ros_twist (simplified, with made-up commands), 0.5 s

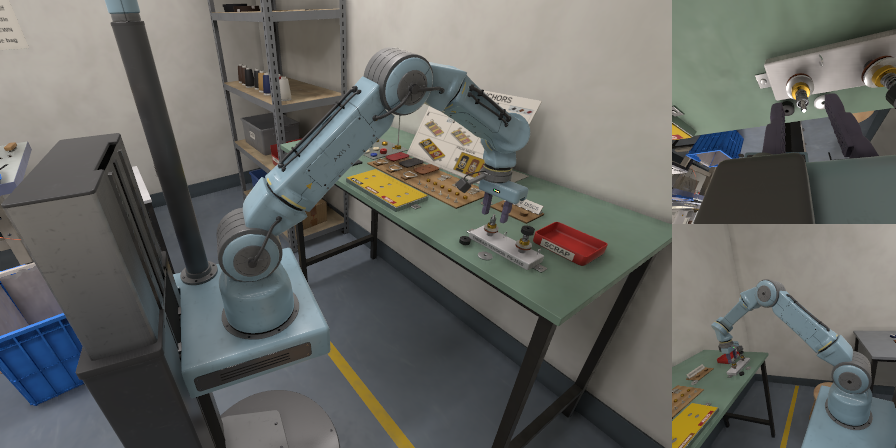R 653 7 933, -1 0 -100, 21 -98 0, 41. Base. Camera 24 -607 1386, 29 81 -52, 93 -36 -3

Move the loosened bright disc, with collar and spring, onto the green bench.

twist: {linear: {x: 0.001, y: 0.000, z: -0.028}, angular: {x: -0.01, y: -0.01, z: 0.00}}
gripper: {position: 0.041}
cmd_vel: {linear: {x: 0.000, y: 0.000}, angular: {z: 0.000}}
